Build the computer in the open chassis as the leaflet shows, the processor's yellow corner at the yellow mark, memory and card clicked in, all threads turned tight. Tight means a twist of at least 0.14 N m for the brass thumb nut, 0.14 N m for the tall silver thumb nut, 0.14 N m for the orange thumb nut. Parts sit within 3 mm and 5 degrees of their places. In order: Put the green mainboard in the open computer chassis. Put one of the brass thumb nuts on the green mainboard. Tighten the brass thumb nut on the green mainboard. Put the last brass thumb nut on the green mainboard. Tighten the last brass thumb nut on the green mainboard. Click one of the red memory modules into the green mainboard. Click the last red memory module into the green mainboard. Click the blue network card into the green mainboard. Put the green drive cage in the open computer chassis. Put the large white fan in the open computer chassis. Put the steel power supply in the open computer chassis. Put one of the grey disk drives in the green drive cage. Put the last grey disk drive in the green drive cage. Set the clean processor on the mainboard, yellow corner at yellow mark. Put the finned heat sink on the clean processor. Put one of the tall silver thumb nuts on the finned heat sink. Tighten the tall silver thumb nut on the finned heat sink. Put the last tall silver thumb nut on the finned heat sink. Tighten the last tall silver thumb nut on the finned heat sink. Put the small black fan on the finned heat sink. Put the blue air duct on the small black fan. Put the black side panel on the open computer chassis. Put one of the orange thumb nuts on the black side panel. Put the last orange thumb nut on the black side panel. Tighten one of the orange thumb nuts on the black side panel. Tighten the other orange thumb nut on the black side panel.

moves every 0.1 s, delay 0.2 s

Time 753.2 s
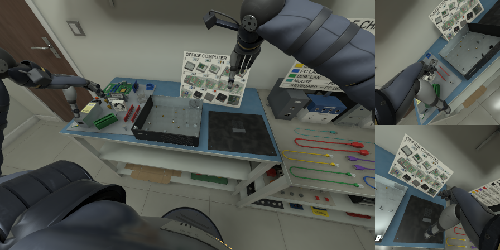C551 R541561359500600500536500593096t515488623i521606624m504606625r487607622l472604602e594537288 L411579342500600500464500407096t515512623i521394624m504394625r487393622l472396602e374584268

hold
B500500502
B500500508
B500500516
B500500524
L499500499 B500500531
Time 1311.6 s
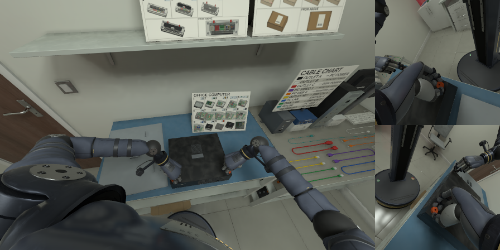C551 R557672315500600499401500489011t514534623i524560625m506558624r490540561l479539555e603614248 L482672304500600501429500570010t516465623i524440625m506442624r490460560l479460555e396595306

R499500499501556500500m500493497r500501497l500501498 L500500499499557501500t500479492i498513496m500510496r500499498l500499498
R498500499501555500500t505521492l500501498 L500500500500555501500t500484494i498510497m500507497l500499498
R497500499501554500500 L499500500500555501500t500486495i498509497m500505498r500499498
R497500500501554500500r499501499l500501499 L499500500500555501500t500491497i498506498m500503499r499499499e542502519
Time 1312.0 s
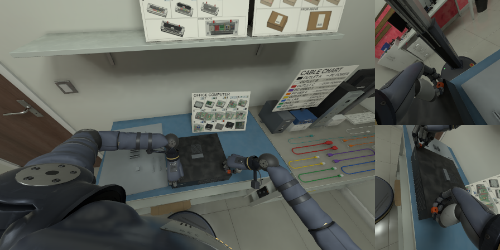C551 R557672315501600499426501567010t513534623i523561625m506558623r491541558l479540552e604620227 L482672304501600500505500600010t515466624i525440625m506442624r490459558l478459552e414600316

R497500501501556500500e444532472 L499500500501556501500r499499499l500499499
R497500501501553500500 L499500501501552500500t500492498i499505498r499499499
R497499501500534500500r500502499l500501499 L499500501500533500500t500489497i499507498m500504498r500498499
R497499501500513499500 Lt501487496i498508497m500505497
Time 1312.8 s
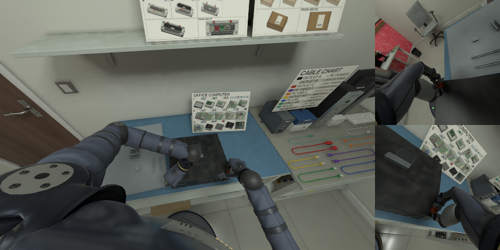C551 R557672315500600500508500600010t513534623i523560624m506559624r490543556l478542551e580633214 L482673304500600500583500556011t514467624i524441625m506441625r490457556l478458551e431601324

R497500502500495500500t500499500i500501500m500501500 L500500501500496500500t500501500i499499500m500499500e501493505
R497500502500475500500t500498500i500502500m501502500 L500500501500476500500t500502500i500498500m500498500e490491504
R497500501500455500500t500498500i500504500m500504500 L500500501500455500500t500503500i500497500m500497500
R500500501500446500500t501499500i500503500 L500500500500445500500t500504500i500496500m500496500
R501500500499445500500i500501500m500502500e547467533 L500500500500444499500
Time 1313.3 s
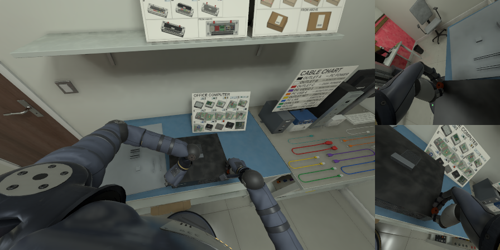C551 R557672315500600500484500599015t513531623i524562624m507560624r490543556l478542551e593628218 L482672304500600500568500574015t514469624i524439625m506439625r490457556l478458551e427599324

R501500501500445500500 L499500500500445499500
R500499500500445501500 L499500500500445499500t501501500i500498500m500499500r500501502l500501501
R500499500500444501500e503486545 L500500500500443499500m500499500r500502506l501503503
R500499500500441501500t500499500i500501500m500501500r500498502l500499502 L500500500500441499500m500498500r500502504l501502506
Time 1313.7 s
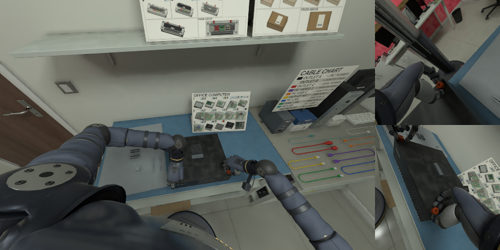C551 R557673315501600500417501556019t513530624i524564624m507563624r490543556l478542551e608616233 L482673304499600501492499600022t514472624i524435626m506436625r490457556l478458551e410597316

R499499500500441501500t501498501i500502501m500502501r500499504l500499503 L499500499500442499500r500501507l500501504
R499499501499445500500m500502501r500499504 L499499500500446499500r500501505l500500502
R499500501499449500500m500502501l501498503 L500499499500450499500r500501505l500500502e472492471
R500499500499454500500t501499500r500499505l501498504 L501499499500454499500r500500502e477501467
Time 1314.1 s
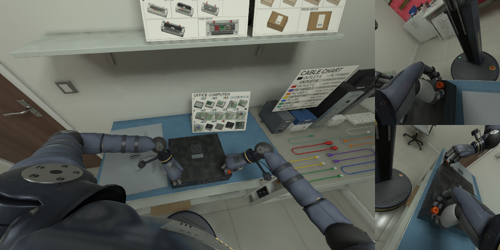C551 R557672315500600501403500475021t514528624i524565625m507564624r490542559l478541553e603611254 L482673304499600500420499560024t515472624i524434625m506434625r490459563l478460556e393592305

R500499500500458500500r500499505l500499502 L500499499500458499500r500500501
R500500500500463499500i500501500r500499505l500500502 L500499499501463499500l500500502
R500500500499477499500r500500502l500500502 L501499499501477499500
Rr500500501
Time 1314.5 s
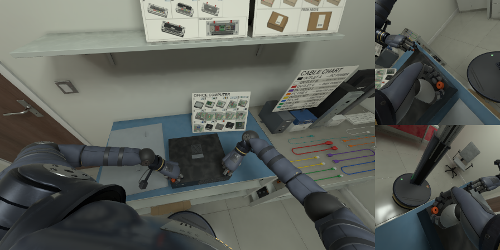C551 R557672315499600501439500421023t515527624i524566625m507566625r490541564l478539556e595607267 L482673304499600500400499499024t515473624i524434625m506433625r490460566l478460558e386594292

R500500500500499500500l501500502 Ll501501501
hold
hold
Rt500504500i500496500m500496500 Lt500497501i500505500m500503501
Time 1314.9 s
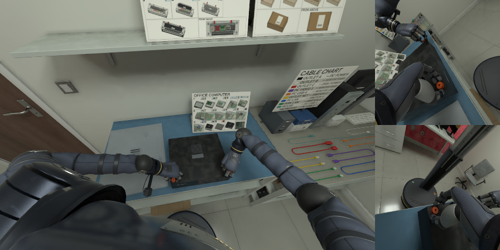C551 R557672315500600500450500414024t515527624i524567625m507566625r490540566l479539559e594606269 L482673304500600500401500486024t515473624i524434625m506433625r490460566l479461560e385595290

Rt500505500i500495500 L499499500500499500500m500504501
Ri500495500m500496500 Lt500496500i500506500m500505500
R500500500500503500500t500504500i500496500m500497500 L500500500500503500500t500498500i500501500m500501500
R500500500500516500500t501505498i499497499m500498499 L500501500500516500500t501487496i499506498m500506497r500500499l500500499
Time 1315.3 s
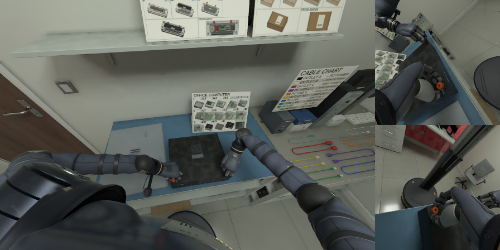C551 R557672315500600500450500414017t515531624i524563626m507562625r490540566l479539559e594606269 L482672304500600500401500485018t515470625i524438626m506436626r490460566l479461560e385595289

R500500500500530500500t501513496i499493498m499495498r500500497l500500498 L500500500500530500500t503474490i498512495m500511494r500500497l500500497e508491525
R501500499500537500500t501510497i499495498m499497498 L500500501500538500500t504466484i497517493m499515492l501500497
R500500499500542500500t502511497i499494498m500496499r500500497l501500497 L501500500499543500500t504469486i497518493m499512494r500500497
R500500499500546501500t504513496i499492497m500495498r500500497 L501499500499546500500i497519493m500512495r500500497l501499497
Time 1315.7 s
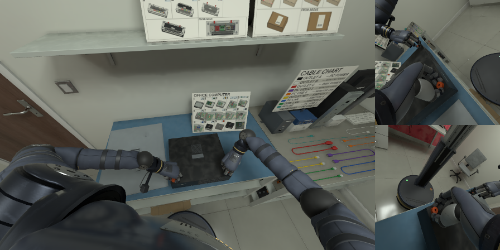C551 R557672315500600500426500433012t514533624i524561625m506559624r490540564l479539558e599609261 L482672304500600500401500515011t515466623i524439625m506441623r490460564l479461558e388592298

R500500499500550501500t505516495m500494498r500500497l501501498 L501499500500550500500i497518493
R500500499500555500500t505519493i498491497m500494497r500500497l500500498e518510451 L501499499500555500500t502474488i496516493m501511495r500500497l500500498
R499500499501557500500t505521492i498490497m500493497r500500497l500500498 L501500499499558500500t501478491i496513495m500509496r500500497l500500498
R498500498501556500500t506523491i497488496m499492496l500500498e502514450 L500500499499557501500t500483493i497510496m500507497l500500498
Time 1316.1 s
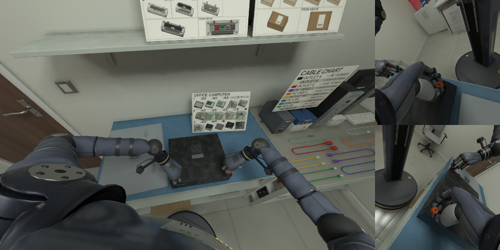C551 R557672315500600499400500497011t513534624i524560625m506558624r490540561l479540555e606614243 L482672304500600501435499576009t516465623i525440625m506441624r490460561l479460555e400596308

R498500499501555500500r500501497l500501498e485523452 L499499499500555501500t499486495i498509497m500505498r500499497l500499498
R498500499501555500500l500501498 L499500499500555500500t499488496i498508497m500504498
R497499499501555500500t506521492i498489496m500493497e461529463 L499500500500555500500i498509497l500499499
R497500500501556500500 L499500500501555501500r499499499l500499499
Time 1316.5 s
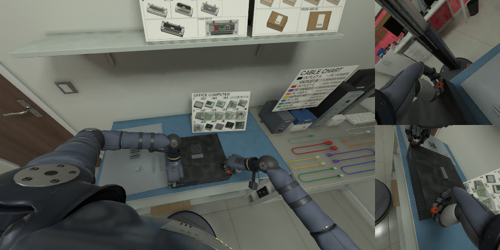C551 R557672315500600499431501572010t513534623i523560625m505557623r490541558l479540553e602622224 L482672304501600500514500599011t516466624i524439625m506441624r490460558l479460552e418601318

R497500501500554500500t506519493i499490496m500494498r499501499l500501499 L499500500501553501500t500483494i498510497m500506498
R498499501500536499500m500495498 L499499501500535501500t501481493i497511496m500507497r499498499l500499499
R498499501500515499500t506518494i499491497r499502499 Lt501480493i497512496
R497499501500503499500t506517494 L499500501500502500500t501481493i498511496
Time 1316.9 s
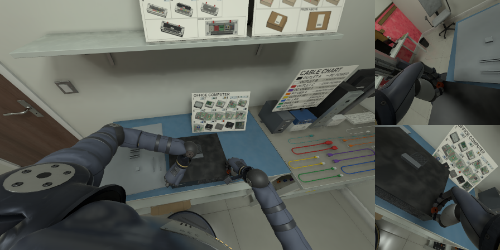C551 R557672315499600500502500600010t513534623i524560625m506558624r490542556l478541551e580633215 L482672304500600500580500560011t515466624i524440625m506441624r490459556l478459551e431601324

Lt502482493
Rt505513496i498493498m500496498 Lt501486495i498508497m500505498
Rt502505499i499497499m500498499 Lt500495498i499503499m500502499e501496503
R497500502500497500500t500499500i500501500m500501500 L499500501500496500500t500501500i499499500m500499500e501492505
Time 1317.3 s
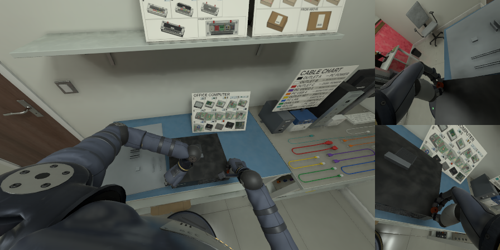C551 R557672315500600500508500600010t514534623i524560625m506558624r490543556l478542551e579634214 L482672304500600500583500555011t514466624i524440625m506441624r490457556l478458551e432601324

R497500502500478500500t500498500i500502500m500502500 L499500501500478500500t500502500i500498500m500498500e490492502
R497500501500456499500t500498500i500503500m500503500 L499500500500456500500t500503500i500497500m500497500
R499500500500446500500t501497500i500504500m500504500 L500500500500445500500t501503500i500496500m500496500
R500500500500444501500e550469531 L500500500500444499500
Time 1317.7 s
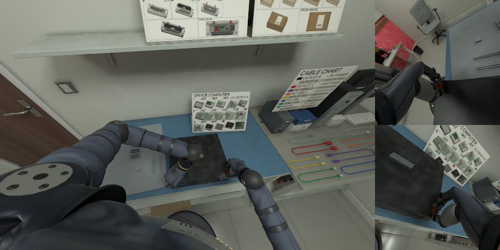C551 R557673315500600500486500599015t513531624i524562625m506560624r490543556l478542551e591629218 L482673304500600500569500572016t513469624i524438625m506439624r490457556l478458551e428599324

R501500500500445501500t500498499 L500500501500444499500t501502500r500501502l500501501
R501499500500445501500t500499500m500502500r500499502l500499501 L500500500500444499500i500499500m500499500r500501504l500502504
R501499500500444500500t501499500i500501500m500502501r500500504l501497503e505485545 L499500500500443499500i500499500m500499501l501503504
R499499501500441501500r500499504l501498505 L500499500500441499500m500499501r500501506l501501505
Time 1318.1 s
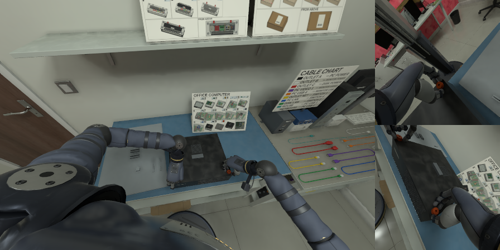C551 R557673315501600500418501558021t514528624i524565625m506563624r490543556l478542551e607617232 L482673304499600500495500600022t514471624i524435625m506435624r490458557l478459551e410598316

R498499500499441501500m501502501r500498506 L500499500500441499500t500501501
R499499501500445501500r500498505l500500502 L499499500500444499500m500499500r500501505l500500502
R499499500500449500500r500499504l500500502 L500499500500448499500l500500502e471490472
R500499500499454500500 L501499500500453498500e477499468
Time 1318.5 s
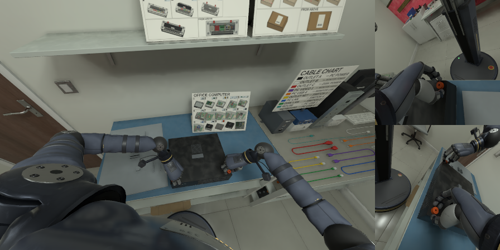C551 R557672315500600500403500477024t514527624i524566625m506566625r490541562l479539556e603612253 L482673304499600500422499562024t515472624i524434625m506434625r490459563l478461557e393593304

R500499500499458500500r500500502l501500502 L501499500500458498500r500500501l501500502
R500499500500462499500 L500499499500462499500
R500499500500475499500l500500502 L500498500501475499500
R500500500 L501499500501489499500
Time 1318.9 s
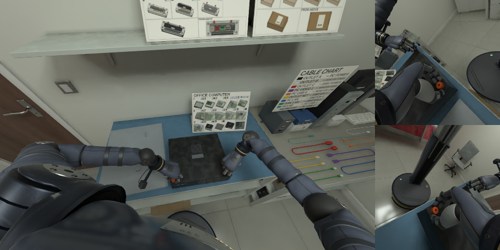C551 R557672315499600500437500422024t514527624i524566625m507566625r490540565l479539558e595607267 L482673304500600500400500501024t514473625i524434625m506433625r490460566l479461559e386594292

R500500500499498500500
L501499500500500500500
hold
hold
